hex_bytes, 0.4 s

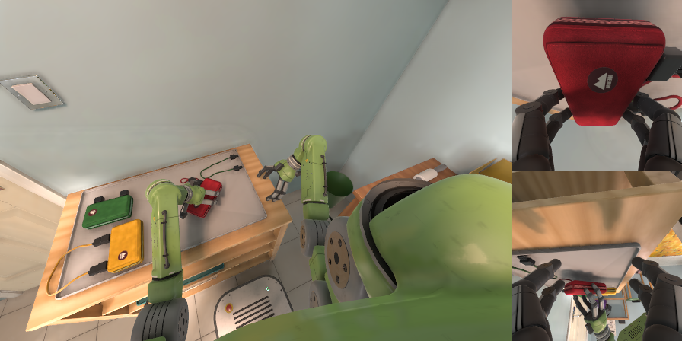R 47 617 395, -62 76 -19, 30 0 -95, 103, tips 18 -60 146, 18 59 146, -18 59 146, -18 -59 146. L -211 636 374, 20 83 51, -93 0 36, 84, tips 18 53 148, 18 -47 148, -18 -45 147, -18 49 148. Base. Head -22 52. Camera 704, 0 79 62, 100 0 0

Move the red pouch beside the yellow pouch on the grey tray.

7FC8008028008008002ED800800800800800800800800800800800800BD88BD581A09809B0E742800800800800800800800800800800800800800800800800800
